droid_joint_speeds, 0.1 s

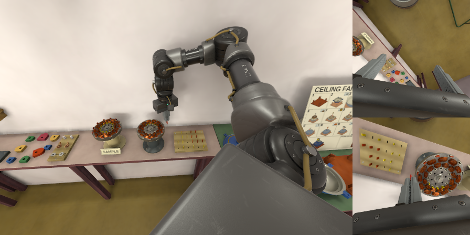R joints 111 51 -119 106 -75 9 156, 495 -390 213, 0 0 -100, 23 97 0, 2. L joints 138 11 -138 68 -81 56 130, 583 246 498, 0 0 -100, 0 100 0, 110. Torso joints 792. Base. Head -46 43. Camera 107 -60 693, 51 -53 -68, -72 -69 0

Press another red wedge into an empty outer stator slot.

[-0.03, -0.52, 0.02, -0.04, 0.15, 0.10, -0.19, 1.00, -0.01, 0.03, 0.05, 0.05, 0.01, -0.05, 0.06, 0.00, 0.011, 0.000, 0.000, 0.00, 0.00, 0.00]
